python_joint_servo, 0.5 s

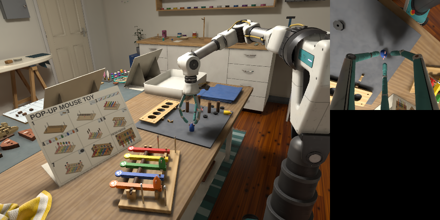R joints 103 70 -120 108 -85 68 141, 426 -294 69, -6 11 -99, 28 96 9, 40, tips 0 -26 200, 23 13 199, -23 13 199. Torso joints 336. Base. Camera 313 690 612, 23 -87 -44, -97 -23 -4
arm.servo_j([1.802, 1.214, -2.097, 1.879, -1.491, 1.195, 2.462])
arm.gripper.move(0.040)
arm.move_thumb(0.000, -0.026, 0.200)
arm.move_index(0.023, 0.013, 0.199)
arm.move_middle(-0.023, 0.013, 0.199)
torso.move(0.336)
base.move(0.000, 0.000, 0.000)

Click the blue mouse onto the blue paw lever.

arm.servo_j([1.848, 1.167, -2.128, 1.949, -1.625, 1.220, 2.621])
arm.move_index(0.024, 0.014, 0.200)
torso.move(0.338)
